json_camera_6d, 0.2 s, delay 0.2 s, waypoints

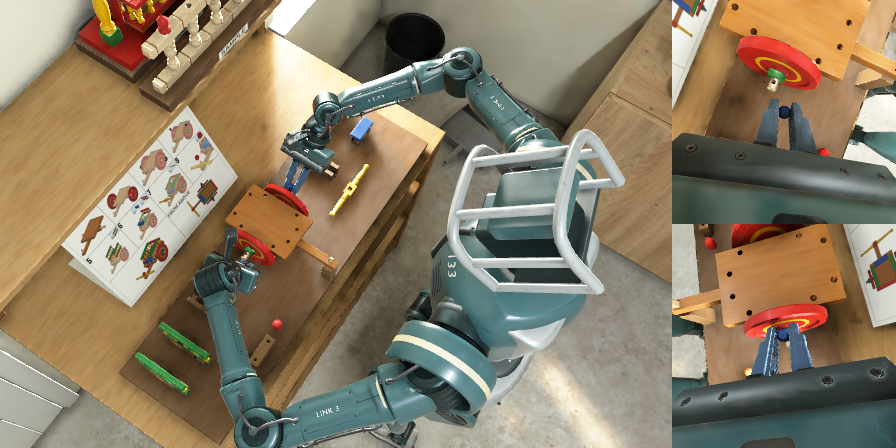R -102 -90 1566, -40 78 49, -83 -53 16, 14. L -204 93 1482, 14 -8 99, 92 38 -10, 14. Base. Camera 1547, 7 -40 -92
{"right": {"position": [-0.102, -0.090, 1.566], "rotation": [-0.381, 0.342, -0.859, -0.835, -0.527, 0.160], "gripper": 0.014}, "left": {"position": [-0.204, 0.093, 1.482], "rotation": [0.366, -0.921, -0.130, 0.920, 0.380, -0.101], "gripper": 0.014}, "base": [0.000, 0.000, 0.000]}

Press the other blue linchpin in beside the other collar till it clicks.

{"right": {"position": [-0.101, -0.090, 1.567], "rotation": [-0.372, 0.342, -0.863, -0.838, -0.523, 0.155], "gripper": 0.000}, "left": {"position": [-0.208, 0.056, 1.495], "rotation": [0.474, -0.868, -0.144, 0.858, 0.493, -0.143], "gripper": 0.000}, "base": [0.000, 0.000, 0.000]}
